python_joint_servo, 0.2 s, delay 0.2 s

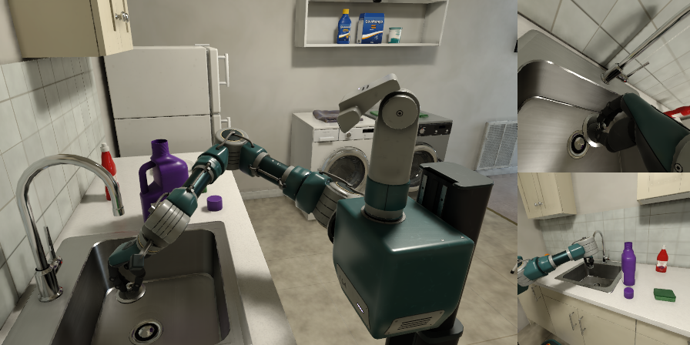R joints 114 47 -115 113 60 -80 90, 568 -190 214, 3 -11 -99, 92 -39 7, 12, tips 15 34 124, 23 61 125, 6 61 125, -10 43 56, -22 41 51. Torso joints 618. Camera 401 492 759, -19 -91 -38, -98 21 0
arm.servo_j([1.983, 0.828, -2.006, 1.968, 1.048, -1.402, 1.574])
arm.gripper.move(0.012)
arm.move_thumb(0.015, 0.034, 0.124)
arm.move_index(0.023, 0.061, 0.125)
arm.move_middle(0.006, 0.061, 0.125)
arm.move_ring(-0.010, 0.043, 0.056)
arm.move_little(-0.022, 0.041, 0.051)
torso.move(0.618)

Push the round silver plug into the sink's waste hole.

arm.servo_j([1.869, 0.949, -2.103, 1.988, 0.871, -1.272, 1.594])
arm.gripper.move(0.000)
arm.move_thumb(0.017, 0.052, 0.118)
arm.move_index(0.022, 0.051, 0.122)
arm.move_middle(0.006, 0.053, 0.121)
arm.move_little(-0.021, 0.041, 0.051)
